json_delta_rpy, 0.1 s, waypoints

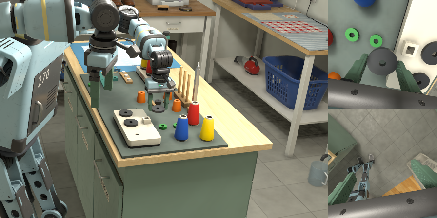R 400 -407 432, 0 0 -100, 0 -100 0, 110. L 448 264 103, 0 1 -100, -89 -46 -1, 57. Base. Camera 714 -1513 936, -12 90 -42, 98 17 8

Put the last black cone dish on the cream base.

{"right": {"position": {"x": -0.5, "y": -0.2, "z": 0.4}, "rotation": {"roll": 0.1, "pitch": -0.1, "yaw": -0.1}}, "left": {"position": {"x": -7.3, "y": -24.9, "z": 11.8}, "rotation": {"roll": -0.3, "pitch": 0.2, "yaw": 4.4}, "grip": 0.43}, "base": {"forward": -0.7, "left": 0.3, "turn_left": 0.0}}
